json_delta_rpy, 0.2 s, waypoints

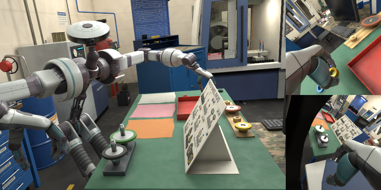R 583 -656 227, 0 -1 -100, 32 95 -1, 58, tips 21 18 154, 30 97 155, 6 97 155. L 590 630 66, 0 0 -100, -97 -25 0, 31, tips 22 -31 153, 30 -82 155, 6 -82 155. Base. Camera 1184 -946 546, -57 77 -28, 82 57 -11

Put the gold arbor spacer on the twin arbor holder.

{"right": {"position": {"x": 0.2, "y": 0.2, "z": 0.0}, "thumb": {"thumb_x": 0.1, "thumb_y": -0.2, "thumb_z": 0.0}, "index": {"index_x": 0.0, "index_y": 0.2, "index_z": 0.0}, "middle": {"middle_x": 0.0, "middle_y": 0.1, "middle_z": 0.0}}, "left": {"position": {"x": 0.0, "y": -0.4, "z": 0.5}, "rotation": {"roll": 0.0, "pitch": 0.1, "yaw": 0.0}, "grip": 0.14, "thumb": {"thumb_x": 0.7, "thumb_y": -10.9, "thumb_z": -2.5}, "index": {"index_x": -0.4, "index_y": 6.5, "index_z": -1.9}, "middle": {"middle_x": 0.3, "middle_y": 4.7, "middle_z": -1.4}}, "base": {"forward": -0.1, "left": 0.0, "turn_left": 0.0}}
